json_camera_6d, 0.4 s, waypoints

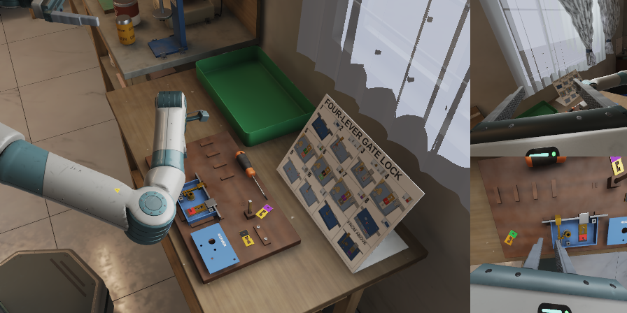R -165 42 1387, 0 68 73, 19 72 -67, 31. L -355 -405 1235, 99 15 -5, -15 79 -59, 128. Base. Camera 1125, 0 -69 -72
{"right": {"position": [-0.165, 0.042, 1.387], "rotation": [0.982, -0.139, 0.126, 0.188, 0.718, -0.671], "gripper": 0.031}, "left": {"position": [-0.355, -0.405, 1.235], "rotation": [0.053, -0.591, -0.805, -0.149, 0.792, -0.592], "gripper": 0.128}, "base": [0.000, 0.000, 0.000]}

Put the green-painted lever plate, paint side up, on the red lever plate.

{"right": {"position": [-0.233, -0.033, 1.491], "rotation": [0.961, 0.201, -0.192, -0.278, 0.699, -0.659], "gripper": 0.031}, "left": {"position": [-0.355, -0.405, 1.235], "rotation": [0.053, -0.592, -0.805, -0.150, 0.792, -0.592], "gripper": 0.128}, "base": [0.000, 0.000, 0.000]}
